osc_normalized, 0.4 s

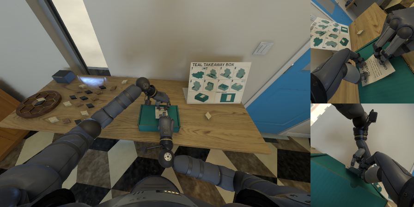R 463 -41 105, 84 -3 -54, 54 -2 84, 0, tips 15 41 124, 24 52 125, 6 53 125, -10 43 56, -22 42 51. L 539 -44 95, 3 -1 -100, -10 99 -2, 18, tips 15 -30 124, 24 -64 125, 6 -63 125, -10 -40 66, -21 -39 59. Base. Head 0 49. Camera 126 1 615, 66 0 -75, 0 -100 0

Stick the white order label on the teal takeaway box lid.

[0.000, 0.000, 0.000, 0.000, 0.000, 0.000, 0.86, -0.001, -0.047, 0.007, 0.002, 0.051, 0.006, 0.001, 0.045, 0.007, 0.000, 0.000, 0.000, 0.000, 0.000, 0.000, 0.000, 0.000, 0.000, 0.000, 0.000, 0.000, 0.57, -0.006, 0.043, 0.007, 0.000, -0.013, 0.000, 0.000, -0.018, 0.005, 0.000, 0.000, 0.016, 0.000, 0.000, 0.013, 0.000, 0.000, 0.000, 0.000, 0.000]
